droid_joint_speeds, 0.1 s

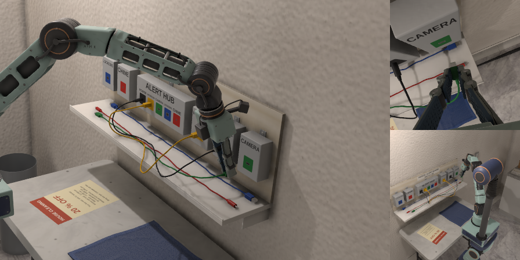R joints 36 39 -10 68 21 58 -43, 572 -411 116, 35 -5 -94, -16 -99 0, 15. Torso joints 408. Base. Camera -378 -1409 835, 58 70 -41, 79 -61 7

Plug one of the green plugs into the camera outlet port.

[0.08, 0.22, 0.11, -0.52, -0.02, 0.34, -0.26, 1.00, 0.000, 0.000, 0.000, 0.00]
